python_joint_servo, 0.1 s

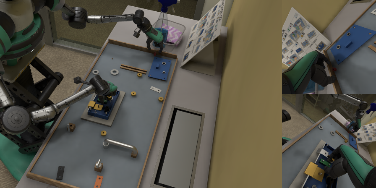R joints 53 34 -64 99 77 -64 -38, 422 1 799, -3 -1 -100, 0 100 -1, 9, tips 15 29 124, 15 61 126, 7 45 63, -10 43 56, -22 42 51. L joints 21 34 5 89 27 -68 -7, 556 448 803, 0 17 -99, -100 -1 0, 27, tips 15 -18 124, 15 -76 126, 6 -43 74, -10 -40 66, -21 -39 59. Torso joints 246. Base. Camera 766 -883 1838, -13 68 -72, 96 27 8
right.servo_j([0.920, 0.587, -1.122, 1.732, 1.346, -1.120, -0.662])
right.gripper.move(0.009)
right.move_thumb(0.015, 0.029, 0.124)
right.move_index(0.015, 0.061, 0.126)
right.move_middle(0.007, 0.045, 0.063)
right.move_ring(-0.010, 0.043, 0.056)
right.move_little(-0.022, 0.042, 0.051)
left.servo_j([0.362, 0.588, 0.083, 1.547, 0.467, -1.179, -0.125])
left.gripper.move(0.027)
left.move_thumb(0.015, -0.018, 0.124)
left.move_index(0.015, -0.076, 0.126)
left.move_middle(0.006, -0.043, 0.074)
left.move_ring(-0.010, -0.040, 0.066)
left.move_little(-0.021, -0.039, 0.059)
torso.move(0.246)
base.move(0.000, 0.000, 0.000)

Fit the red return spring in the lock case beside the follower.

right.servo_j([0.920, 0.586, -1.122, 1.730, 1.346, -1.120, -0.663])
right.gripper.move(0.010)
right.move_thumb(0.015, 0.029, 0.125)
right.move_index(0.015, 0.063, 0.125)
right.move_middle(0.006, 0.044, 0.069)
right.move_ring(-0.010, 0.041, 0.062)
right.move_little(-0.021, 0.040, 0.056)
left.move_thumb(0.015, -0.017, 0.124)
left.move_index(0.016, -0.076, 0.126)
left.move_little(-0.022, -0.039, 0.058)
